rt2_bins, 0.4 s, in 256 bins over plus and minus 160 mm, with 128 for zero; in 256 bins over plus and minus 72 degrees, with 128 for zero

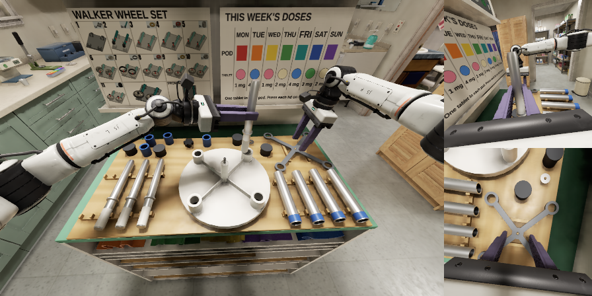R 617 -344 64, 0 12 -99, 100 -1 0, 60. L 564 -113 238, 21 -96 -18, -98 -22 4, 24. Base. Head -3 44. Camera 152 -4 493, 72 -3 -69, -5 -100 0

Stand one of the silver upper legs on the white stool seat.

0 128 128 128 128 128 128 135 128 122 127 126 125 125 255 128 128 128 128 128
